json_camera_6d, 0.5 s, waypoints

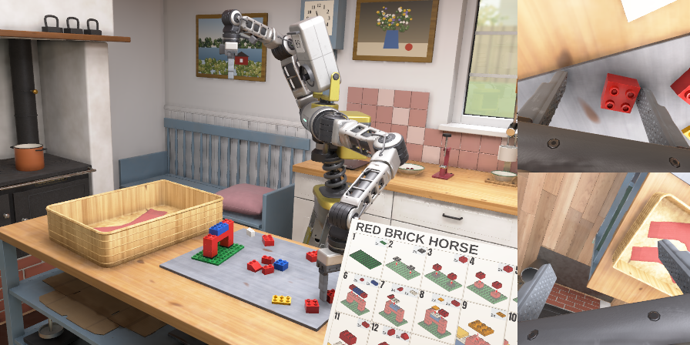R -107 -373 1817, -3 97 24, 5 24 -97, 110. L 203 311 1224, -3 97 24, -91 7 -41, 76. Base. Camera 618, 3 -97 -24
{"right": {"position": [-0.107, -0.373, 1.817], "rotation": [0.998, 0.019, 0.059, 0.052, 0.243, -0.969], "gripper": 0.110}, "left": {"position": [0.203, 0.311, 1.224], "rotation": [0.419, 0.233, -0.878, -0.907, 0.071, -0.415], "gripper": 0.076}, "base": [0.000, 0.000, 0.000]}

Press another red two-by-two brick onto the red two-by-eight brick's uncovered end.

{"right": {"position": [-0.107, -0.373, 1.817], "rotation": [0.998, 0.019, 0.059, 0.052, 0.243, -0.969], "gripper": 0.110}, "left": {"position": [0.204, 0.311, 1.224], "rotation": [0.420, 0.231, -0.878, -0.907, 0.076, -0.414], "gripper": 0.021}, "base": [0.000, 0.000, 0.000]}
